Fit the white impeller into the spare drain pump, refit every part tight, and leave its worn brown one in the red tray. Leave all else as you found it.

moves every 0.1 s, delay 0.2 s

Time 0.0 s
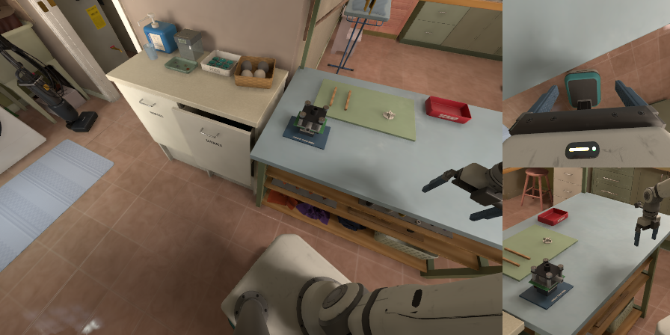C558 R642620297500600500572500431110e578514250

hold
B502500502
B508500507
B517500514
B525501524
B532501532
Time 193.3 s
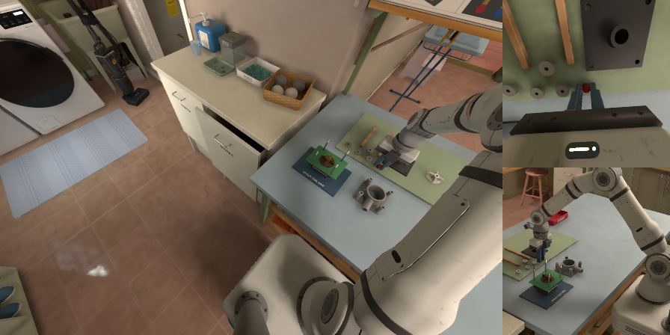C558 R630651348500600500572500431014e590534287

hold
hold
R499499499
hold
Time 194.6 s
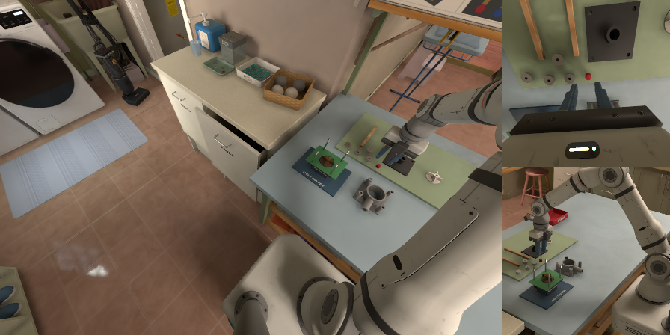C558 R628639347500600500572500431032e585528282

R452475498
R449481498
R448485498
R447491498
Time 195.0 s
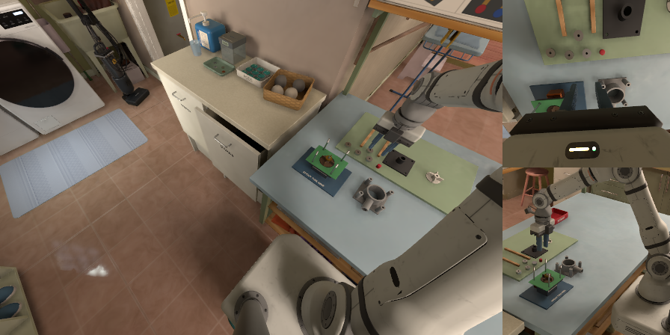C558 R612624347501600500572500431033e573520273

R447495498
R452498498
R460501498
R472503499
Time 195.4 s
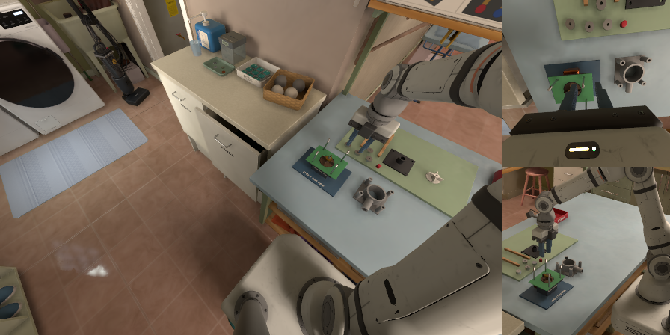C558 R588618346501600500572500431033e564516267

R482504500
R491503500
hold
hold
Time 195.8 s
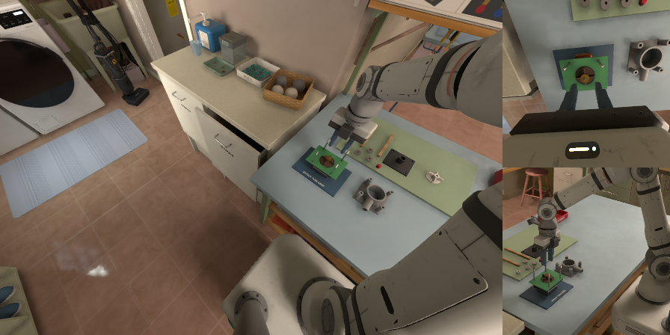C558 R575619346500600500572500431033e559515266

hold
hold
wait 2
R500509500
R500519500
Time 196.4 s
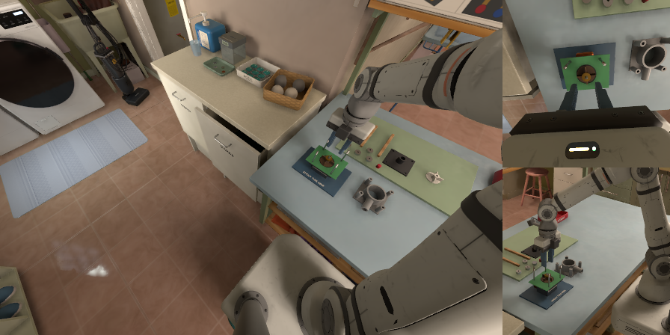C558 R574619346500600500572500431033e559515266

R500526500
R500526499
R500522499
R500516500500500500485
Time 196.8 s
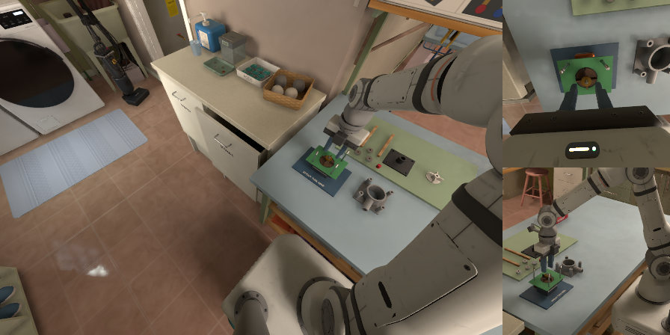C558 R574627346500600500572500431033e560517269

R500509500
R500504500
hold
hold
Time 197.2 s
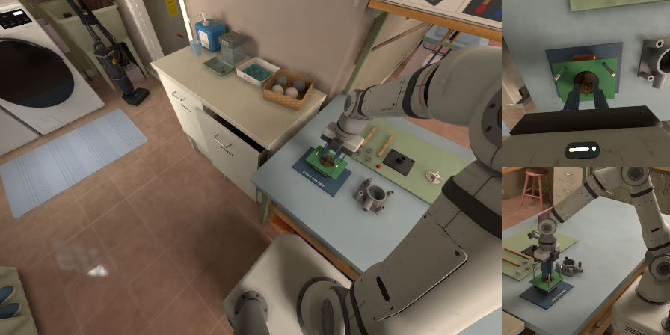C558 R574633346500600500572500431022e561518273

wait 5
R500494500
R500486500
R500480500
R500477500
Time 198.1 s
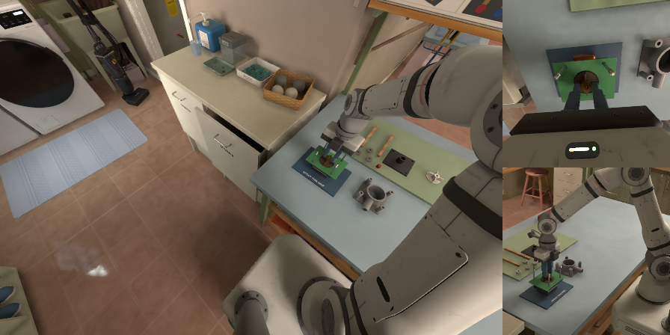C558 R574632345500600500572500431022e560518272

R500473500
R502470502
R512477509
R523488520
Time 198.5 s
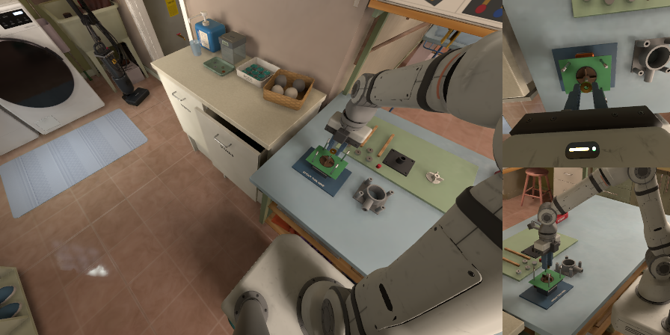C558 R574623346500600500572500431022e560516267

R533499529
R538505533
R540510535
R540514535
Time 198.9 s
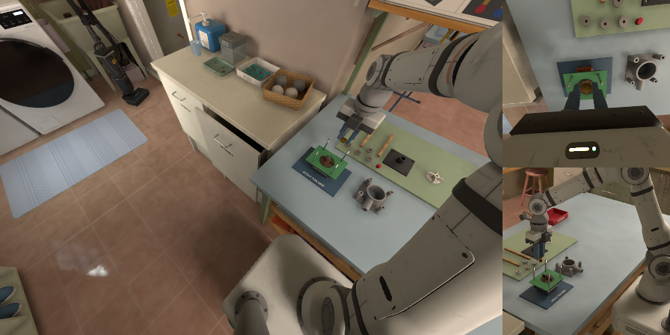C558 R584617355500600500572500431022e563518272

R539519534
R538523532
R535529530
R532534528
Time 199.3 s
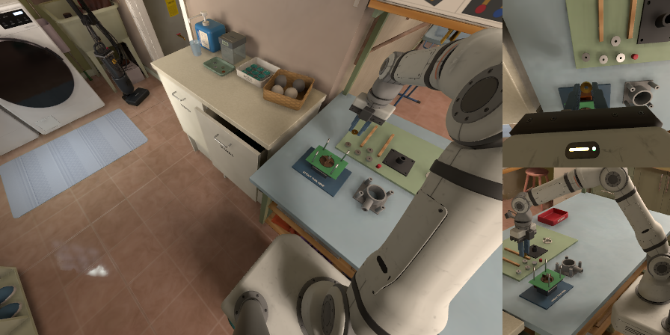C558 R601623369500600500572500431022e572527287

R526539523
R520541517
R511538510
R504532505
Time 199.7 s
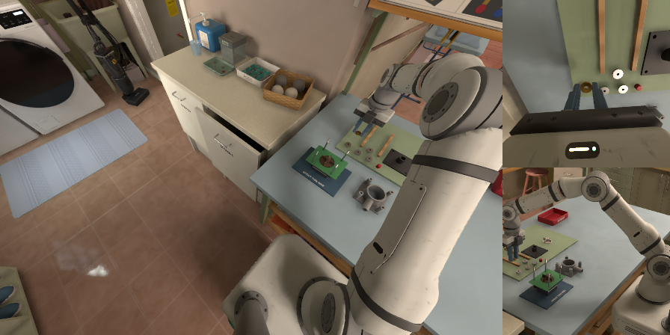C558 R614638380500600500572500431022e581541300

R501522501
R500513500
R500505500
hold
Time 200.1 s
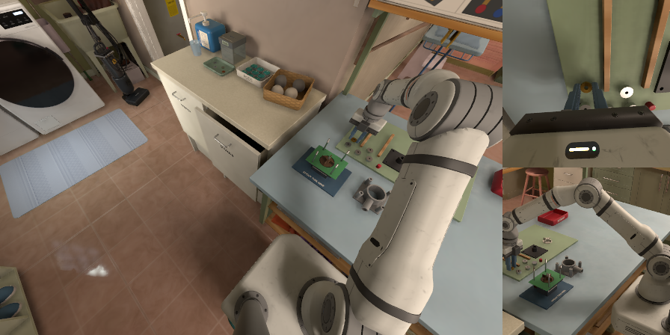C558 R616650382500600500572500431022e584549306

hold
hold
R499500500500500500511
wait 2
R500499499
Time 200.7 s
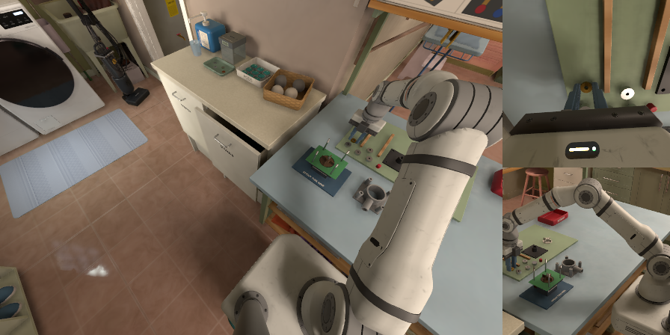C558 R616651382500600500572500431022e584549306

hold
hold
hold
R499487500
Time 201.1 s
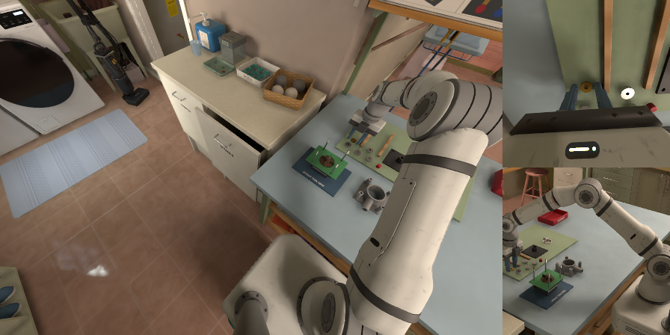C558 R616651382500600500572500431033e584549306

R498473499500500500526
R494459495
R489454490
R482453484
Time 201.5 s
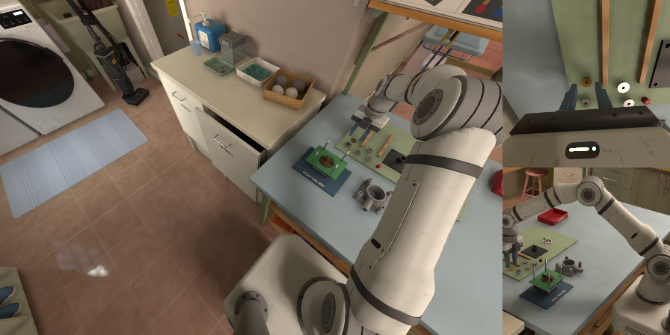C558 R615644381500600500572500431038e583546304

R475458478
R469465473
R464473469
R461480467
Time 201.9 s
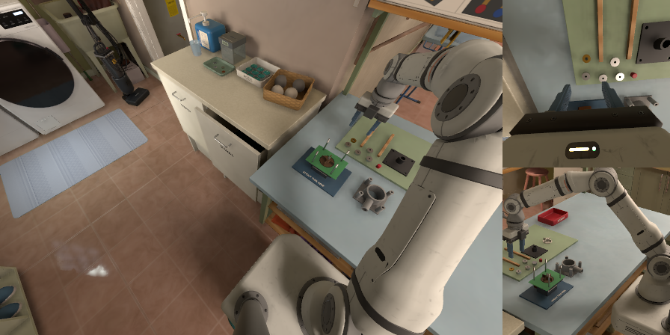C558 R607625374500600501572500431059e577535294

R460486465
R460492464
R460497465
R464501469
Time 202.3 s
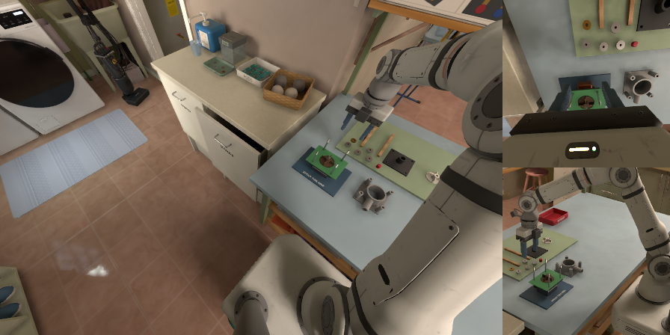C558 R590618360501600501572500431059e568523280

R470503474
R479504482
R487504489
R494503495
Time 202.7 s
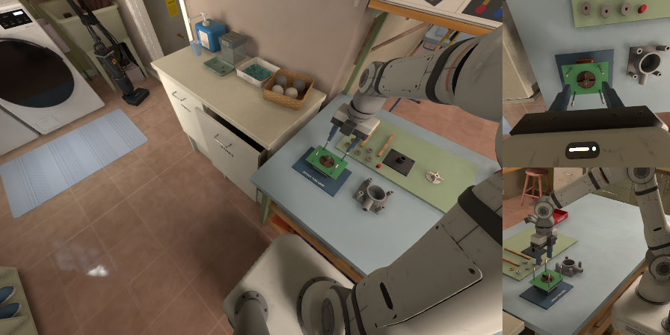C558 R576618348501600501572500431059e561516268

hold
hold
hold
hold
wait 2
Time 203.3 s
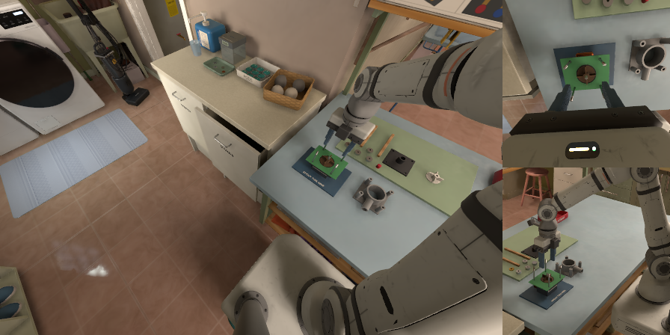C558 R574619346500600500572500431059e559515266

R500509500
R500517499
R500523500
R500524500
R500524499
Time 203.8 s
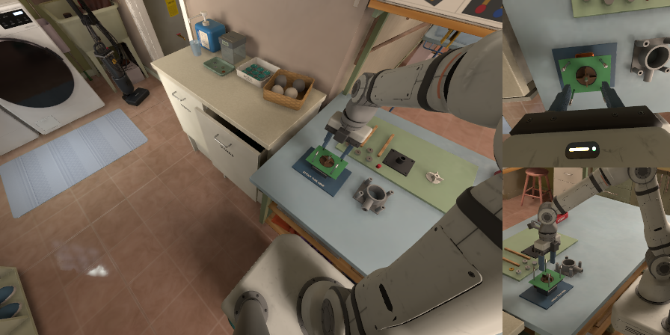C558 R574624345500600500572500431059e560516267

R500523499
R500519499
R500513500500500500483
R500508500
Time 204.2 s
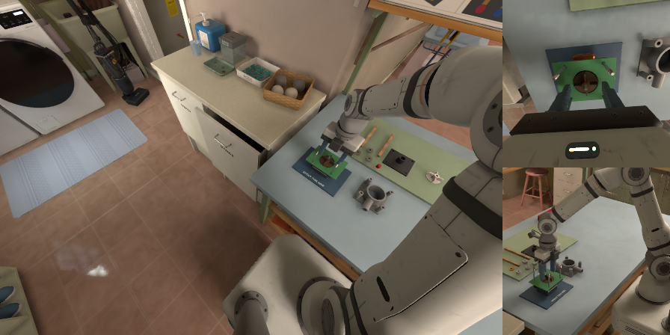C558 R574634345500600500572500431059e561518273

hold
hold
hold
hold
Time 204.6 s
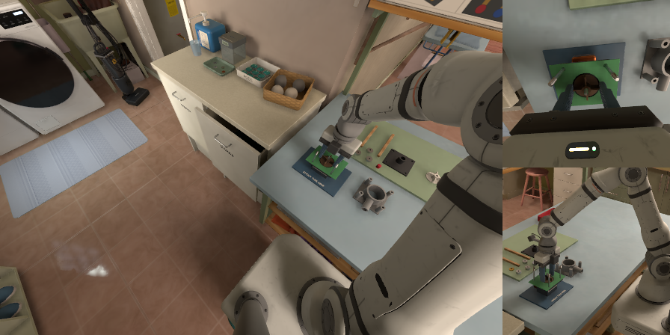C558 R574637346500600500572500431049e561519275

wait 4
R500497500
R500494500
R500491500
R500490500
hold
hold
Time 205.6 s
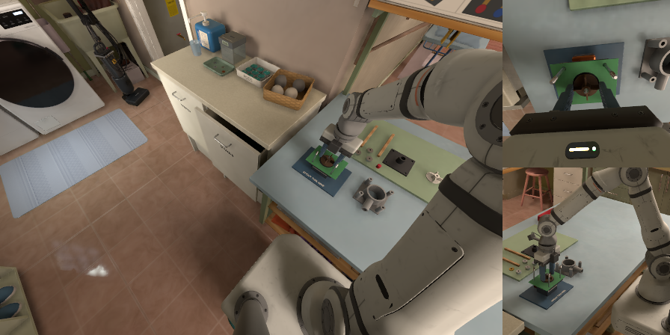C558 R574635345500600500572500431048e561519274

hold
R500490499
R500482500
R500478500
